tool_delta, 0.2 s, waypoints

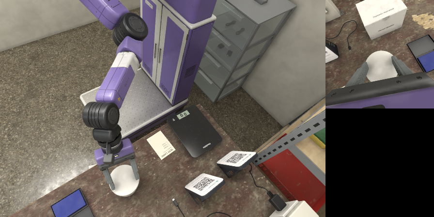R -69 712 143, 21 85 -47, -91 1 -40, 72. Camera 823, 7 85 52, 100 -8 0

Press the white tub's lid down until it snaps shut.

R495500507500500500500
